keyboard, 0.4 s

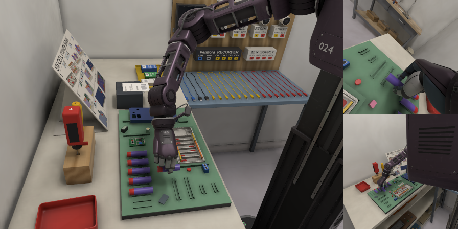R 27 528 526, 0 100 0, 19 0 -98, 6, tips 12 25 104, 13 50 105, 6 37 53, -8 35 48, -18 35 43. Base. Camera 603, 4 55 83, 100 -7 0

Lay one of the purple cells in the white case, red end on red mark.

> d51 f4 w65 x6 middle 0 1 -1 ring -1 1 -1
